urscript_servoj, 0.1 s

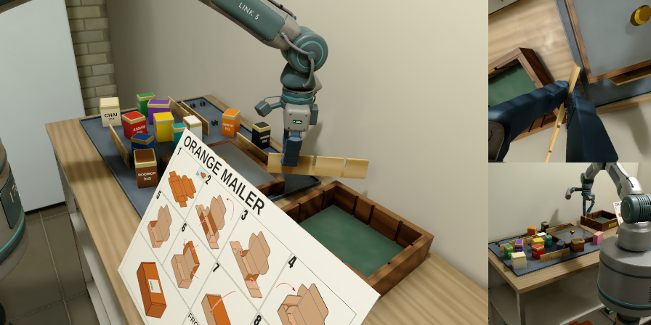R joints 13 62 61 0 58 14, 727 -163 124, -1 1 -100, 46 89 0, 4. Torso joints 258. Base. Camera 308 -796 565, 38 77 -51, 91 -42 4
servoj([0.2306, 1.0757, 1.0582, 0.0029, 1.0159, 0.2480])
rq_move(245)
set_torso([0.258])
set_base([0.000, 0.000, 0.0000])

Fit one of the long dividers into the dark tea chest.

servoj([0.2622, 1.0892, 1.0297, -0.0023, 1.0223, 0.5141])
rq_move(255)
